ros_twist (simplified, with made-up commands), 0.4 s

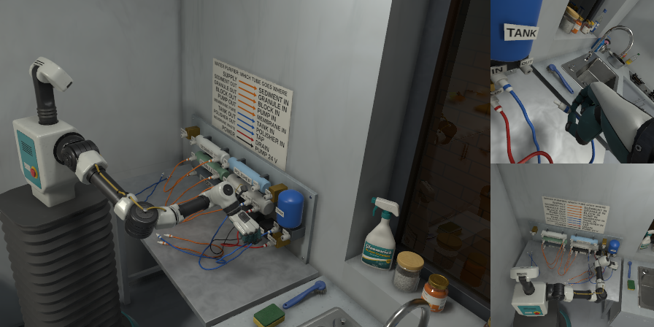R 379 -682 982, 8 -7 -99, 6 -99 8, 0, tips 17 36 107, 19 52 108, 7 45 63, -10 43 56, -22 42 51. Base. Camera -665 -1534 1970, 68 59 -44, 67 -74 5

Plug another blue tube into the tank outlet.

twist: {linear: {x: 0.135, y: -0.054, z: -0.078}, angular: {x: 0.11, y: -0.71, z: -0.58}}
gripper: {position: 0.000}
thumb: {thumb_x: 0.000, thumb_y: 0.000, thumb_z: 0.000}
index: {index_x: 0.000, index_y: 0.000, index_z: 0.000}
middle: {middle_x: 0.000, middle_y: 0.000, middle_z: 0.000}
ring: {ring_x: 0.000, ring_y: 0.000, ring_z: 0.000}
little: {little_x: 0.000, little_y: 0.000, little_z: 0.000}
cmd_vel: {linear: {x: 0.000, y: 0.000}, angular: {z: 0.000}}
